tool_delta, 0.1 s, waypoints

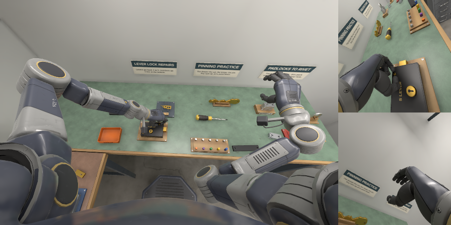R 382 384 356, 9 64 76, 7 -77 64, 50, tips 15 14 124, 21 79 126, 4 79 125, -12 80 122, -28 82 109. L -60 705 352, 0 100 1, -94 0 -34, 6, tips 17 -32 106, 18 -62 108, 6 -44 74, -10 -39 65, -22 -39 59. Base. Head 3 58. Camera 739, 0 85 53, 100 0 0

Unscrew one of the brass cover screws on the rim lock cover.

R499500500501502501500t500500500i500499500m500500500r500500500l500500499 L500497500501500556501t500500501i500500500m500500501r500499500l500500501 B500500500
